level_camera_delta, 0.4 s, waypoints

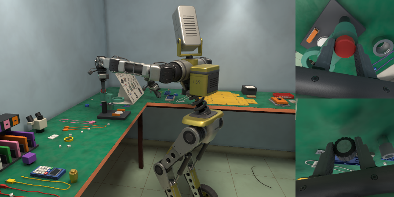R 90 496 1930, 44 87 23, -47 0 88, 36. L -324 344 1532, 0 100 0, -27 0 96, 35. Base. Camera 540, 0 26 97, 100 1 0

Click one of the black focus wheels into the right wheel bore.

R500500500500500500466 L499501499500609500496 B500500500
